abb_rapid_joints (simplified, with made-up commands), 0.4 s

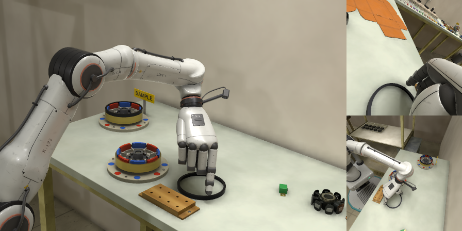R joints -24 32 76 -70 119 91, 620 112 889, 0 -2 -100, -25 -97 2, 98, tips 21 -16 175, 21 144 178, 9 62 105, -14 57 94, -30 55 84. Torso joints 371. Base. Camera 12 -907 1544, 41 83 -37, 90 -43 4
MoveAbsJ [-23.5,32.3,75.7,-69.5,119.2,90.8], v10, fine, tool0;
g_MoveTo 97.7;
Set_thumb [21.1,-16.1,175.0];
Set_index [21.1,143.7,177.7];
Set_middle [8.6,62.1,105.2];
Set_ring [-14.2,56.9,93.9];
Set_little [-30.0,55.2,84.2];
Set_torso [370.5];
Set_base [0.0,0.0,0.0];

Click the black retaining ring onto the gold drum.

MoveAbsJ [-23.5,32.9,77.2,-67.9,116.4,93.3], v50, fine, tool0;
Set_thumb [21.1,-16.2,175.3];
Set_index [21.1,148.1,176.1];
Set_middle [8.7,62.2,104.9];
Set_ring [-14.3,57.4,93.5];
Set_little [-29.4,54.9,83.7];
Set_base [0.1,0.0,0.0];
